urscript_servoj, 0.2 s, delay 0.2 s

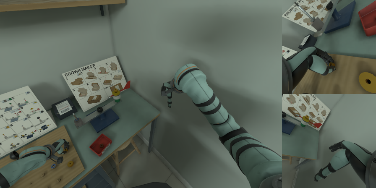R joints 37 37 -13 126 89 -143 97, 452 -215 302, -1 0 -100, 100 -2 -1, 81, tips 13 -10 103, 18 89 104, 3 90 105. L joints 15 61 -44 100 38 -47 61, 427 338 22, 0 0 -100, -100 8 0, 7, tips 13 -29 104, 21 -48 105, 6 -50 105. Torso joints 329. Base. Camera 100 -16 685, 71 -15 -68, -20 -98 1
servoj([0.6398, 0.6467, -0.2256, 2.1998, 1.5453, -2.4876, 1.6978]) # right
rq_move(0) # right
set_thumb([0.013, -0.010, 0.103]) # right
set_index([0.018, 0.089, 0.104]) # right
set_middle([0.003, 0.090, 0.105]) # right
servoj([0.2669, 1.0693, -0.7619, 1.7536, 0.6616, -0.8130, 1.0599]) # left
rq_move(232) # left
set_thumb([0.013, -0.029, 0.104]) # left
set_index([0.021, -0.048, 0.105]) # left
set_middle([0.006, -0.050, 0.105]) # left
set_torso([0.329])
set_base([0.000, 0.000, 0.0000])

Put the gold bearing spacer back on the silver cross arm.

servoj([0.6395, 0.6466, -0.2252, 2.1996, 1.5449, -2.4871, 1.6969]) # right
servoj([0.2927, 1.1203, -0.7436, 1.8282, 0.7354, -0.8822, 1.0829]) # left
rq_move(255) # left
set_thumb([0.014, -0.038, 0.101]) # left
set_index([0.019, -0.044, 0.103]) # left
set_middle([0.005, -0.044, 0.102]) # left
set_base([0.000, 0.000, 0.0004])
